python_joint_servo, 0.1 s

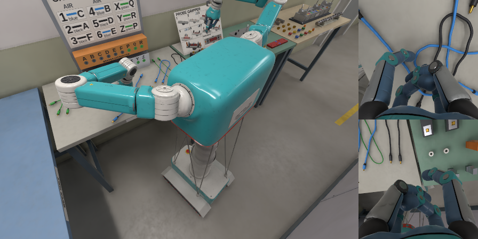R joints 81 100 -59 121 -71 86 22, 382 -383 1113, 19 7 -98, -92 -33 -21, 0, tips 0 15 99, 17 0 123, 0 -16 75, -17 0 123. L joints 80 58 -85 118 -114 80 106, 455 235 912, 30 15 -94, 85 41 34, 0, tips 0 -15 98, 15 0 123, 0 16 75, -15 0 123. Torso joints 448. Base. Camera -269 530 1597, 43 -45 -78, -71 -71 1
right.servo_j([1.417, 1.752, -1.036, 2.105, -1.241, 1.501, 0.388])
right.gripper.move(0.000)
right.move_thumb(0.000, 0.015, 0.099)
right.move_index(0.017, 0.000, 0.123)
right.move_middle(0.000, -0.016, 0.075)
right.move_ring(-0.017, 0.000, 0.123)
left.servo_j([1.392, 1.019, -1.479, 2.058, -1.992, 1.404, 1.848])
left.gripper.move(0.000)
left.move_thumb(0.000, -0.015, 0.098)
left.move_index(0.015, 0.000, 0.123)
left.move_middle(0.000, 0.016, 0.075)
left.move_ring(-0.015, 0.000, 0.123)
torso.move(0.448)
base.move(0.000, 0.000, 0.000)

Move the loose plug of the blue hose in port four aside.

right.servo_j([1.424, 1.752, -1.032, 2.100, -1.235, 1.511, 0.387])
right.move_thumb(0.000, 0.023, 0.085)
right.move_index(0.016, 0.000, 0.123)
right.move_middle(0.000, -0.017, 0.079)
right.move_ring(-0.016, 0.000, 0.123)
left.servo_j([1.427, 0.980, -1.496, 2.017, -2.018, 1.309, 1.618])
left.move_thumb(0.000, -0.023, 0.084)
left.move_middle(0.000, 0.017, 0.079)
torso.move(0.444)
